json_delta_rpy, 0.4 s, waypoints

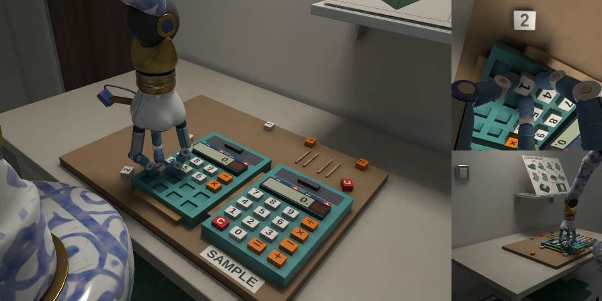R 379 97 860, 2 2 -100, 100 -6 2, 20, tips 0 -18 146, 16 10 146, -16 9 146. Base. Camera 17 -328 1252, 66 51 -55, 64 -77 5

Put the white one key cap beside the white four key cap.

{"arm": {"position": {"x": -0.3, "y": -0.2, "z": -0.3}, "rotation": {"roll": 0.2, "pitch": -0.3, "yaw": 0.0}, "grip": 0.17, "thumb": {"thumb_x": 0.0, "thumb_y": -1.3, "thumb_z": 0.0}, "index": {"index_x": 2.1, "index_y": 1.2, "index_z": 0.1}, "middle": {"middle_x": -0.6, "middle_y": 1.2, "middle_z": 0.1}}, "base": {"forward": 0.0, "left": 0.1, "turn_left": 0.0}}
